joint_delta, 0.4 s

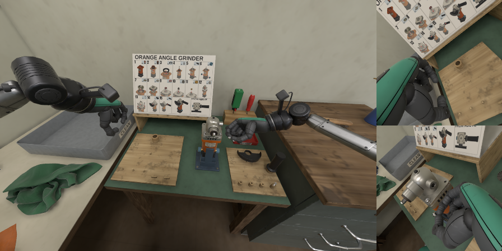R joints 61 65 -57 98 126 -59 14, 475 -150 182, -48 71 -50, 87 44 -22, 0, tips 17 39 106, 19 52 108, 7 44 65, -10 42 58, -22 41 53. L joints 67 70 -44 129 64 -84 47, 470 225 243, 0 0 -100, -100 9 0, 15, tips 17 -26 106, 17 -69 107, 6 -44 74, -10 -40 66, -21 -39 59. Torso joints 227. Base. Head 0 31. Camera 153 0 518, 77 0 -64, 0 -100 0

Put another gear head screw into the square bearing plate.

R512381533294636390438500t500504499i501496498m500500500r500500500l500500500 L498500499499499502500501t500501500i500500500m500500500r500500500l500500500 B500500500
